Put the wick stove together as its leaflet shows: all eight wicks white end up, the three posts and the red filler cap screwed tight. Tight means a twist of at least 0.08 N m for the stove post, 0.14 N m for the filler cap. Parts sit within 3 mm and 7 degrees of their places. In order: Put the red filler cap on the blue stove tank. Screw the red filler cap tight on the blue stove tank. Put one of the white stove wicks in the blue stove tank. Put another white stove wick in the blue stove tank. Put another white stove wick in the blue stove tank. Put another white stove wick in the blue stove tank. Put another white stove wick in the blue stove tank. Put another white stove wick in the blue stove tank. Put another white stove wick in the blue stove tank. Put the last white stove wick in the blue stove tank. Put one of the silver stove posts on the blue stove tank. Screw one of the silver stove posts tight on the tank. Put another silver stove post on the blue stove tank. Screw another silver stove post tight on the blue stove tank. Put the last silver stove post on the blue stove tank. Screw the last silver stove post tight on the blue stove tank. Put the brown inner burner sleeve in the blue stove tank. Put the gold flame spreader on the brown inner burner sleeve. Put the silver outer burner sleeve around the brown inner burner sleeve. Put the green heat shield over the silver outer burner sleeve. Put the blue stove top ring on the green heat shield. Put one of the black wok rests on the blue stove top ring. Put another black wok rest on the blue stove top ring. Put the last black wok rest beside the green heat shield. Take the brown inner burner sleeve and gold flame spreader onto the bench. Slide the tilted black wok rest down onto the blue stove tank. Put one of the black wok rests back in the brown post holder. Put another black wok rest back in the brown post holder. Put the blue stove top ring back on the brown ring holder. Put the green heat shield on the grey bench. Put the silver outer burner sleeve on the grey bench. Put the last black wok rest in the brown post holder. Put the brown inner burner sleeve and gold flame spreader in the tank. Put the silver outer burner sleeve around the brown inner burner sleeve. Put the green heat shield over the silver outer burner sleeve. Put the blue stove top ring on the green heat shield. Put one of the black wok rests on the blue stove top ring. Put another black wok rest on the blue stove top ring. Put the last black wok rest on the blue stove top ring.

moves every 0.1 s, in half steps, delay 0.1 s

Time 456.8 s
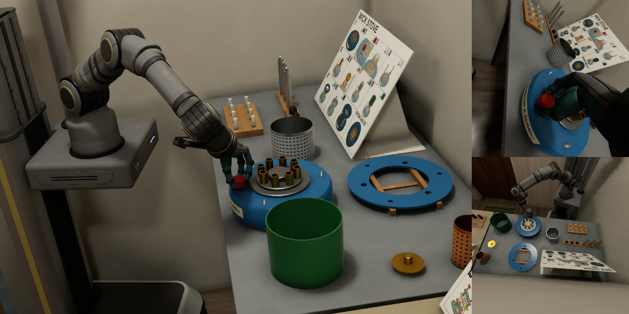C526 R487656544500600500561500579024t513521604i520558606m505558605e430588581

R500500502500616500500t502517495i498489497m500492497e466422568
R500498500500622500500t503518494i498489497
R500498500500624500500t503519495
R500498500500624500500
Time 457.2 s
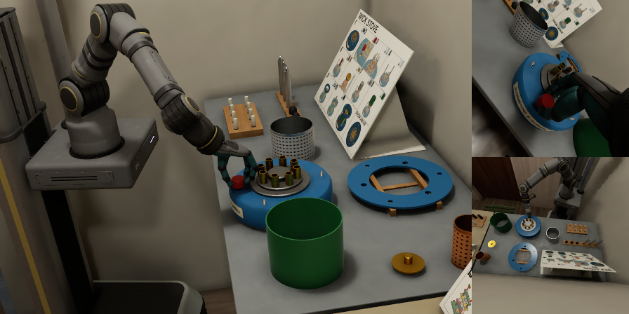C526 R487657544500600500597500523022t512521604i520557605m505556604e424575591

R500500500500624500500
R500500502498622502500
R500502502498618502500e537498597
R500504500498614502500
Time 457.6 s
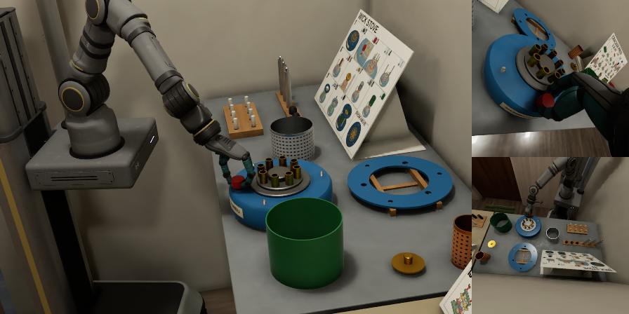C526 R486657544499600501587501450022t512522604i521557605m505557605e421568604

R500504500498616500500e607576650
R502500500496620501500
R504496499496622501500
R504496499496622503500
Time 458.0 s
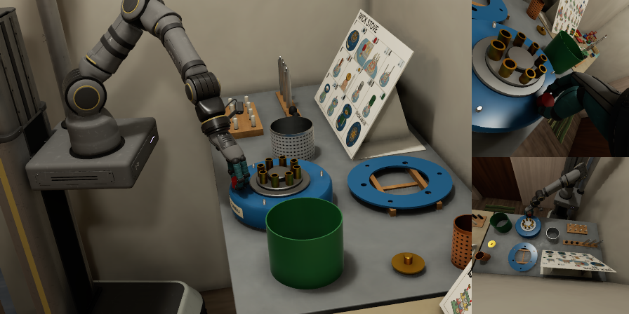C526 R486657544501600502533502406022t513522604i521557605m505557604e436577627

R504498499498624502500
R502500500498624502500
R502500500498624502500
R500500500499614504500
